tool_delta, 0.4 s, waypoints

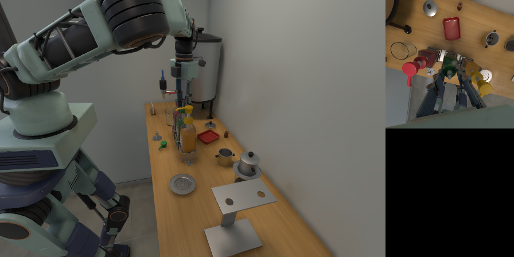R -27 302 681, 0 100 0, 73 0 -69, 34. Base. Camera 510, 2 52 86, 100 -4 0

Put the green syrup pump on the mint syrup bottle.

R501501502501500602488 B500500500
